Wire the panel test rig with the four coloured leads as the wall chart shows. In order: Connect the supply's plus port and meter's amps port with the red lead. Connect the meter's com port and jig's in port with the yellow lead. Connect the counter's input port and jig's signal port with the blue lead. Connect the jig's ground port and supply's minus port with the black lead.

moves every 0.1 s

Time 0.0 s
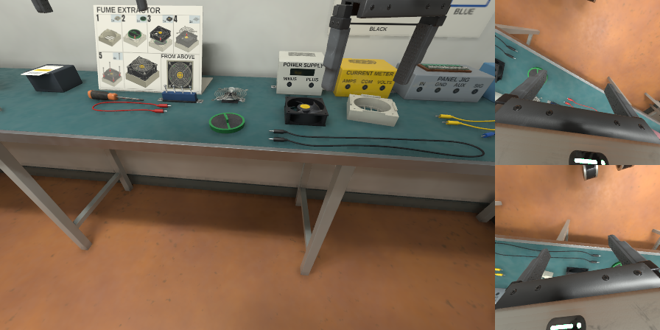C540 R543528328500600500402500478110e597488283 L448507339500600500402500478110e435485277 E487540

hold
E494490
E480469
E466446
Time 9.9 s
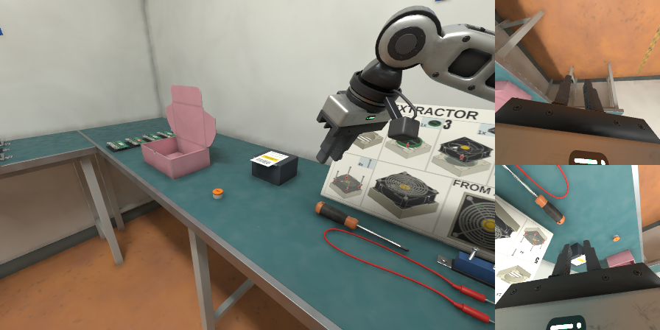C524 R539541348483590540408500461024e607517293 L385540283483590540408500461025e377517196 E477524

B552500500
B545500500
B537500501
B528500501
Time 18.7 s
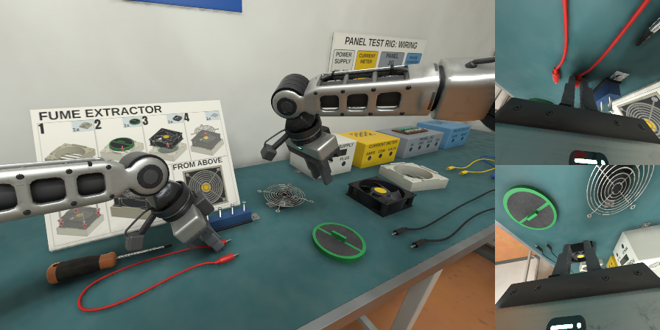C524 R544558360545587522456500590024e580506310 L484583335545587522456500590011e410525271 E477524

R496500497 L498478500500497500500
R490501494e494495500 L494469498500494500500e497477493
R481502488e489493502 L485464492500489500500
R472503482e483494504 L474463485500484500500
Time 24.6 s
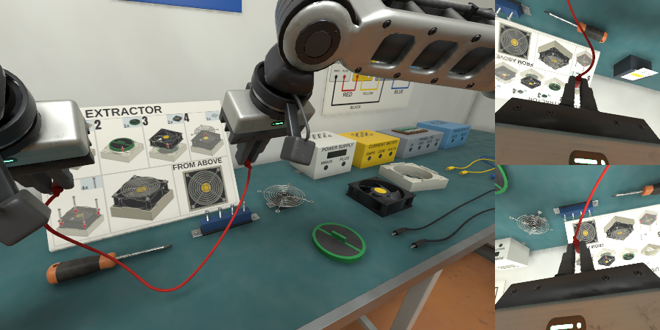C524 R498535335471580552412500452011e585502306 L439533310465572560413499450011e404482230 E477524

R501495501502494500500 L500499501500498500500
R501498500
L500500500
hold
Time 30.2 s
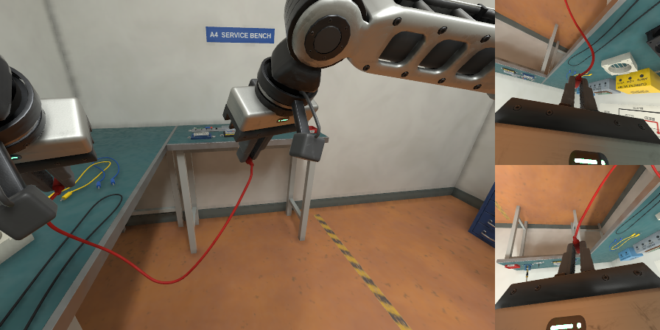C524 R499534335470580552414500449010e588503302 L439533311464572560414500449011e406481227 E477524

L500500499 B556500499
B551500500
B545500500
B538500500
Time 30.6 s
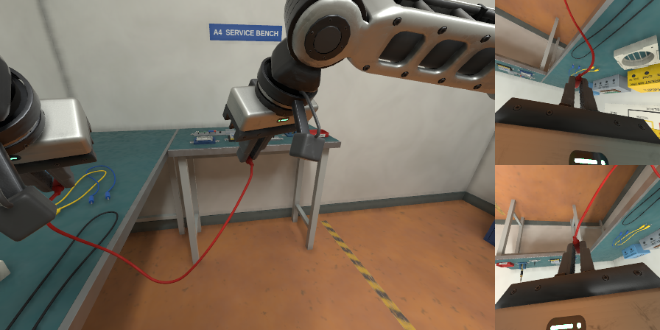C524 R499534335470580552414500449010e587503305 L439533311464572560414500449011e405481230 E477524

B531500500
R500499499 B524500500
B516500500
B507500500
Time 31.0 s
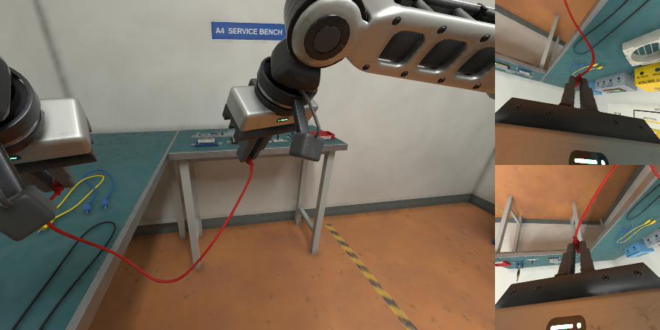C524 R499534335470580552414500449010e587503305 L439533311465572559414500449011e405481230 E477524

B501500503
B499500510
B500500520
B500500530
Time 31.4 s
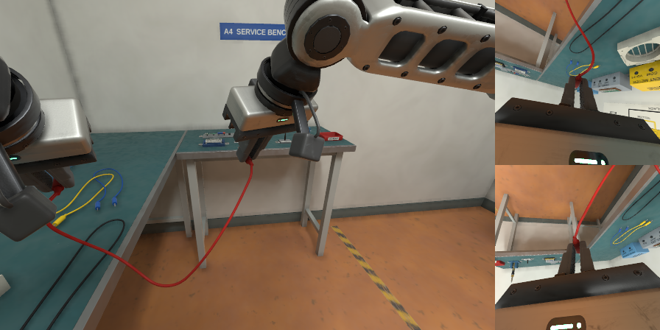C524 R499534335469580552414500449010e588503304 L439533311464572560414500449011e405481232 E477524

R499500500 L499500500 B500500538
B501500546
R499500500 L499500500500499500500 B501500553
B500500560
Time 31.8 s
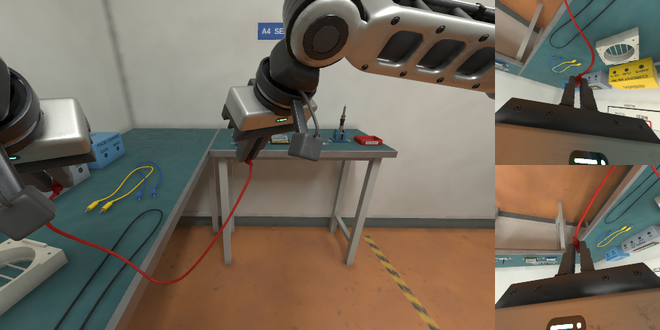C524 R498534335470580552414500449010e586503305 L438533311464572559414500449011e405481230 E477524

L500500499 B500500566
B500500571
R499500500500499500500 B500500574
B500500577
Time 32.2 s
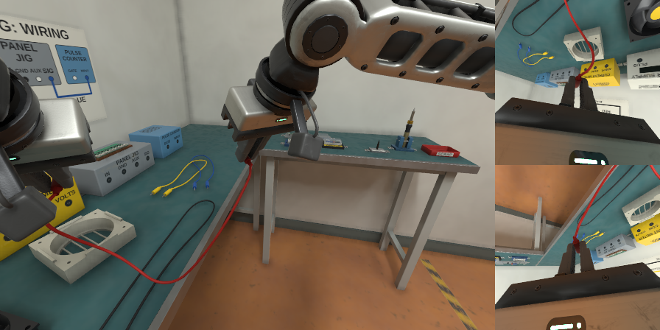C524 R498534335469580552414501448011e589503303 L438533310464572559414500448011e405481233 E477524

R500500500 B500500579
B500500579
B500500578
B500500577
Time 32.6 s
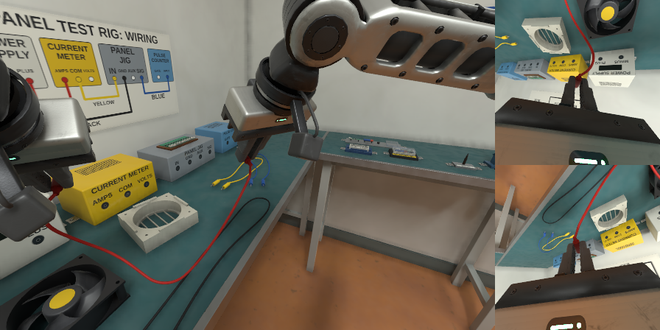C524 R498534335469580552414501448011e589503303 L438533310464572559414500449011e405481233 E477524

B500500574
B500500570
B500500565
B500500559
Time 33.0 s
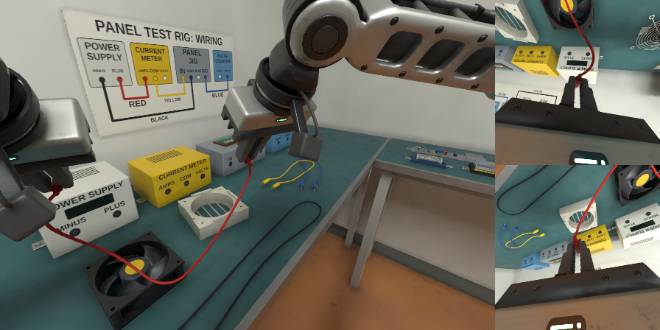C524 R498534335469580552414501448011e586503305 L438533310464572559414500449011e405481231 E477524

B500500552
R501500500 B500500544
B500500536
B500500528
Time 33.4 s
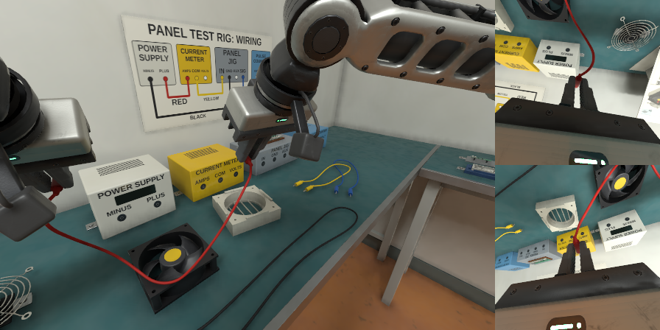C524 R498534335469580552414501448010e586503305 L438533310464572559414500449011e405481231 E477524

L501500500 B500500519
R501500500 B500500509
R501500500500501501500 L501500501
hold
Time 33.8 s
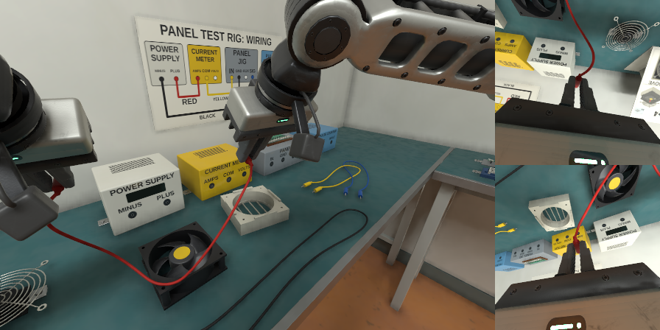C524 R499534335469579552414500449010e587504305 L439533311464572559414500448011e405481231 E477524

R500500500500500500500
hold
hold
R499502504 L501503503499499500500
R496506509498499499500 L502506507498499499500
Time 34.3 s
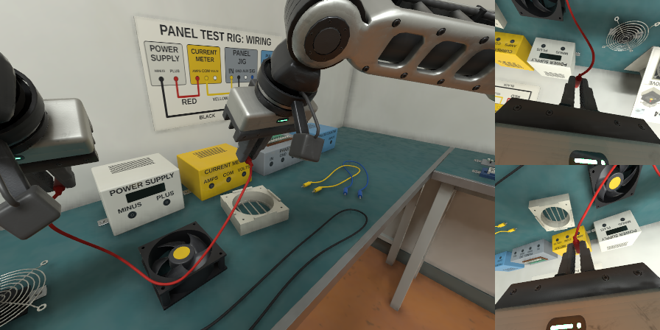C524 R499534336469579552414500449011e587504306 L439534311464572559415499448011e406481232 E477524

R493511517496498498500 L503512514497498498500
R490516524496497497500 L504518521496497497500
R487522533495495496500 L506524528494496495500
R484526540493494495500 L507528533492495494500
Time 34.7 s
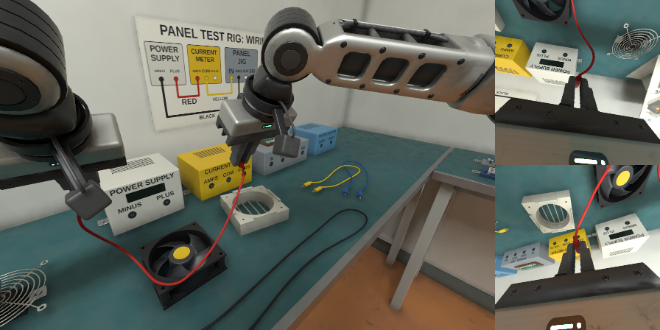C524 R494541346470584545417500445011e581506311 L441541320465578552417500444011e409484242 E477524

R483527542492495495500e472507516 L508529534492495494500
R484525540493495495500 L508528532493495495500
R487522535495495496500 L507524529495496496500
R488519530496496497500 L505521525497497497500e515514523
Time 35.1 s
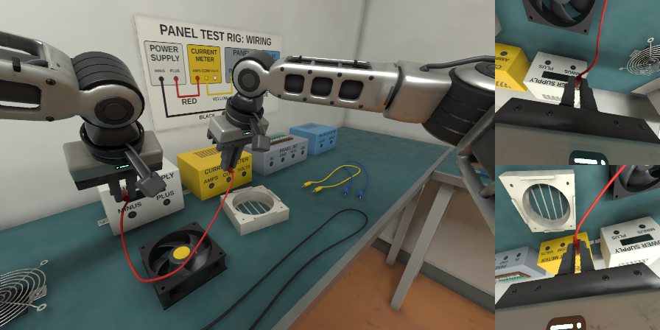C524 R488552363474591533422500438010e568510318 L444553334468586540422499438011e416493258 E477524

R490515525498498498500 L504517521499498498500
R492511520 L504512517
R495508514500500500500 L502509511
R496504509 L501505507
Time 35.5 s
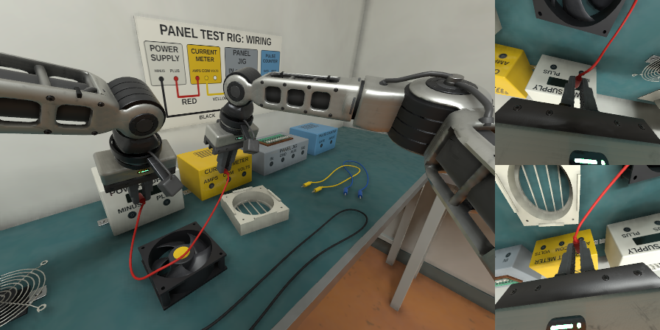C524 R484558372475592530423500437010e560514321 L446559341468587538423500436011e420497264 E477524

R498502505 L501502504
R499501503 L501501502
L501501501
hold
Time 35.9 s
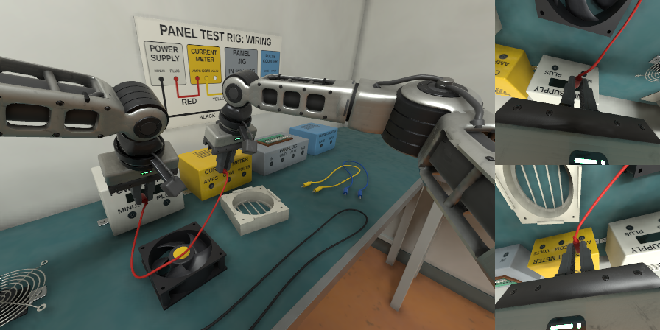C524 R483559374475592530423500437011e559515321 L446561343468587538423500437011e421498265 E477524

hold
hold
R499504500
R498509500499500499500
R496518501497500497500
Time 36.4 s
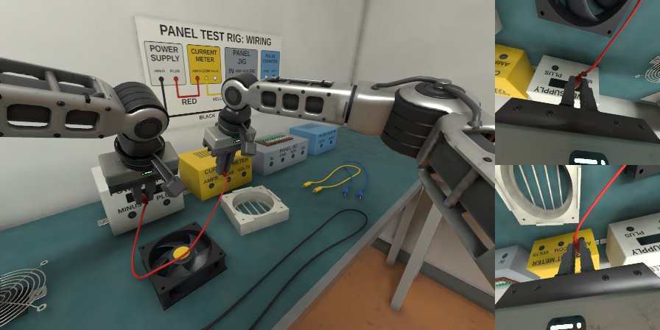C524 R483561374476592530423500437011e558515321 L446561343468587538423500437011e421498265 E477524

R494524502496500497500
R494525503496500497500e486507503
R495522502497500497500
R496516502
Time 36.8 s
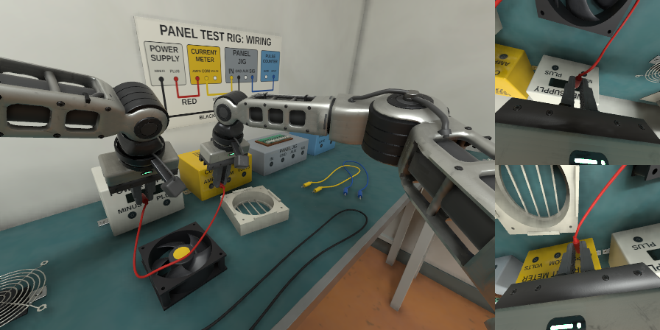C524 R480571375480595524423500436011e552519323 L446561343468587539423500437011e421498265 E477524

R498511502
R498506502 L500500500
R498504502
R498503502
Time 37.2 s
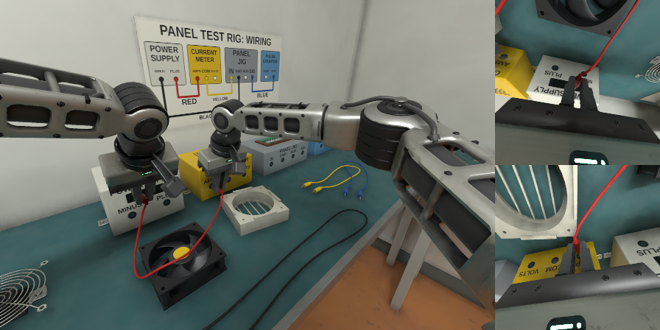C524 R479575376481595524423500437011e550521323 L446561343468587538423500437011e421498265 E477524

R498503502
R498502503
R498501504
R497500503
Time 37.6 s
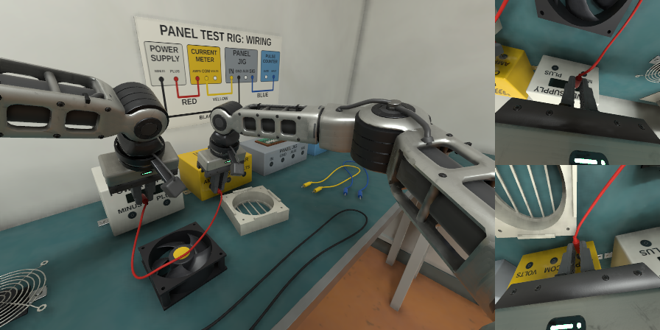C524 R479576377481595524423500437011e549522324 L446561343468587538423500437011e421498265 E477524

R497500503
R498500503
R497500503500500500500
hold
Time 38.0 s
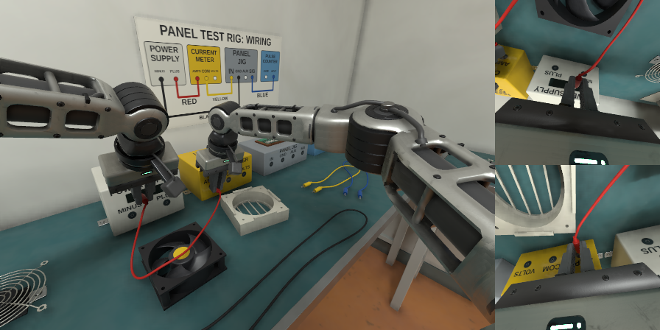C524 R477576379481595524423500437010e547522324 L446561343468587538423500437011e421498265 E477524

R499500501500500500500
hold
hold
R497500503
R495500505
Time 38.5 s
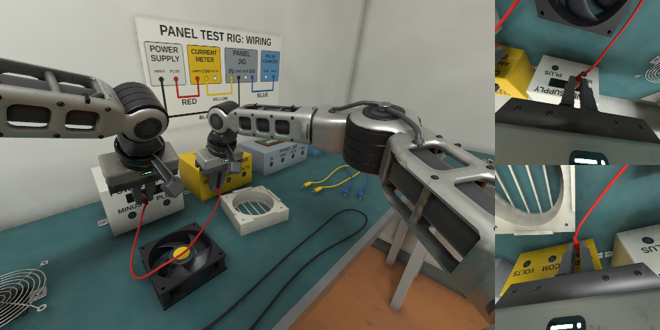C524 R477576379481595523423500437011e546523324 L446561343468587539423500437011e421498265 E477524

R494500506
R494500507
R494500507
R495500506
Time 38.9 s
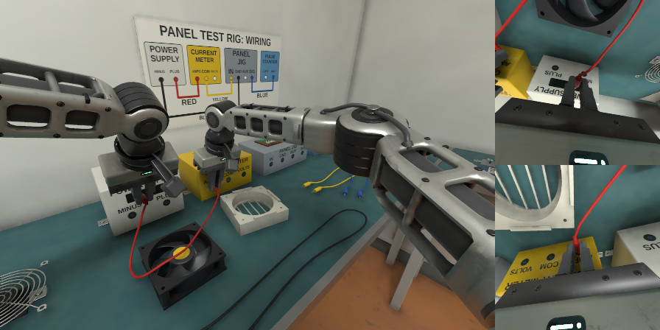C524 R476576381482596522423500437010e542523324 L446561343468587539423500437011e421498265 E477524

hold
hold
R498500502
R500500499
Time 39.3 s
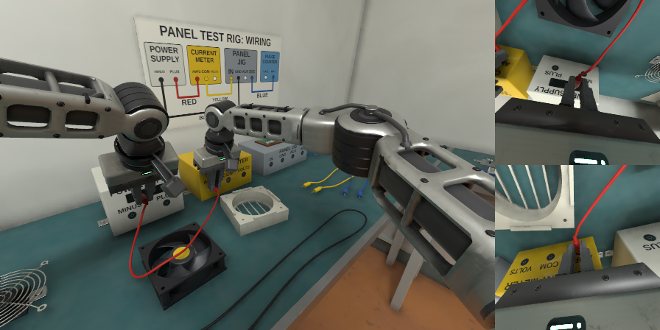C524 R476576380482596522423500437010e543523324 L446561343468587539423500437011e421498265 E477524

R501500499
hold
hold
R500500499499500500514
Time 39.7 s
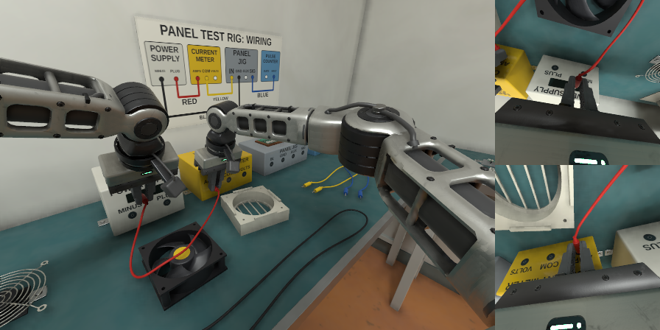C524 R476576380481595524423500437011e545523324 L446561343469587538423500437011e421498265 E477524

hold
R500500499500500500500
R500500500
R501497500 L501502501
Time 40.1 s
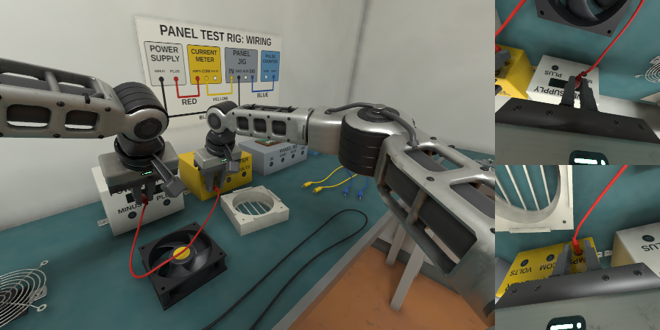C524 R476576380481595523423500437025e545523324 L446561343468587538423500437011e421498265 E477524

R501493500 L503505503
R502486499 L506510507
R504477498 L511516512
R508469497e505483496 L515521515
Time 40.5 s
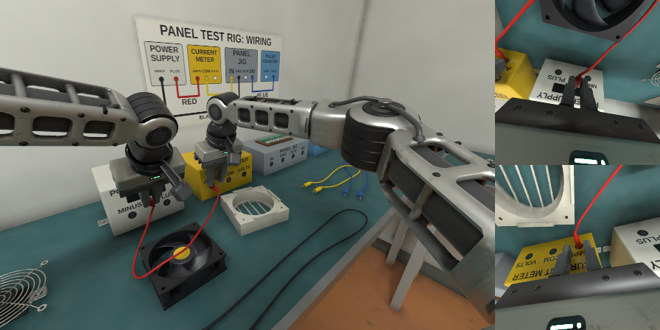C524 R477570379481595523423500437025e545521323 L449565346469587538423500436011e424501269 E477524

R515463498e511480494 L516524517
R524464500 L514522517
R532470502 L510518515
R537477504 L504511512
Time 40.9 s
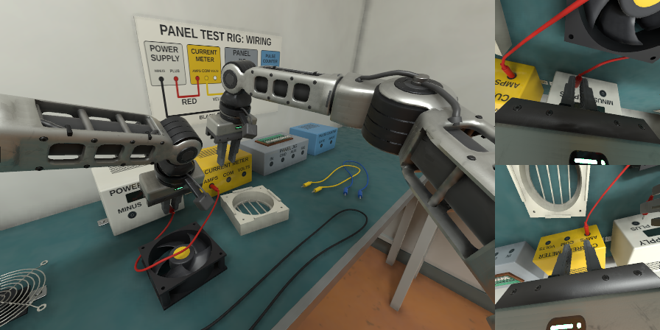C524 R487554379481595523423500437025e553513321 L455575353468587538423500436011e432509275 E477524

R539484505 L499505508
R536490505 L496501506
R530493505e519497496 L496500505
R522495504 L496500505
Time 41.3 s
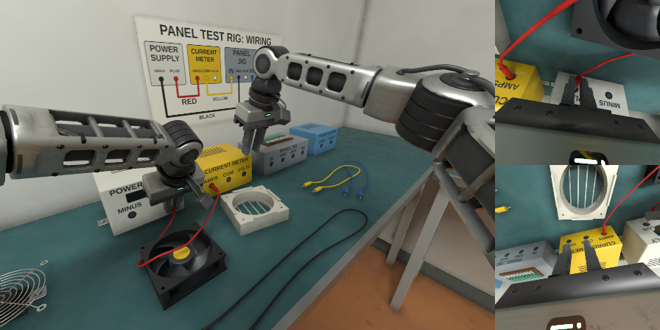C524 R503549381481595523423500437025e564512319 L454576357469587538423500437011e433512276 E477524

R513498502 L497500504
R507499501 L497500503
hold
hold
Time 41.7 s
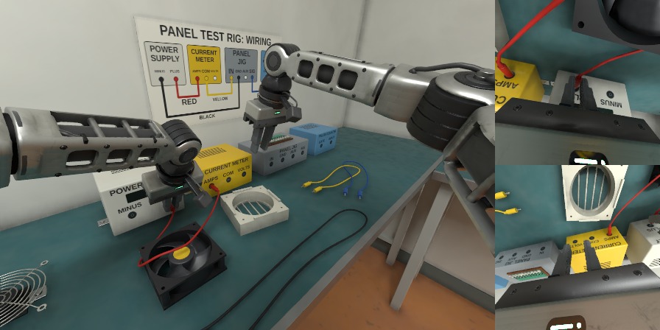C524 R507548382481595523423500437025e566512319 L453576358469587538423500437011e433513277 E477524

hold
hold
L496500504
L494500507
L492500508
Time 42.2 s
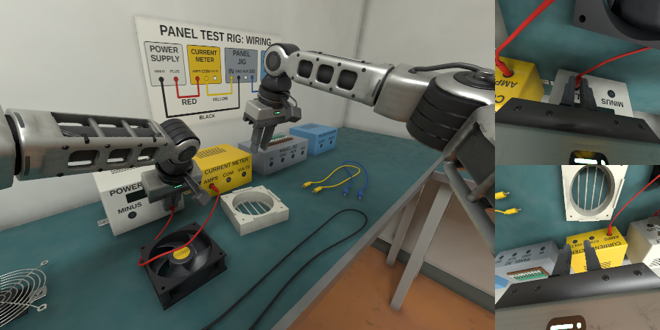C524 R507548382481595523423500437025e566512319 L452576358469587538423500437011e433514277 E477524

L493500508
L492500509
L492500509
hold
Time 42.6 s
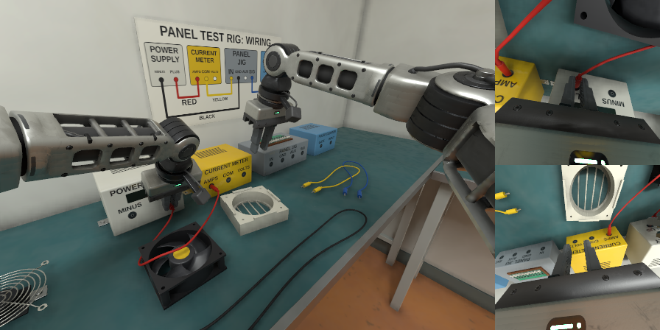C524 R507548382481595523423500437025e566512319 L452576359469588536423499436011e433515278 E477524

hold
L491500509
L490500510
hold
hold
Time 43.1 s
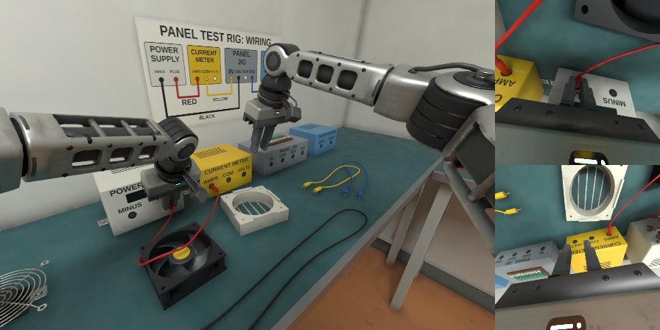C524 R507548382481595523423500437025e566512319 L451576360469588537423500437011e433515278 E477524

L496499503e501495499
L499499499
L500499498
hold
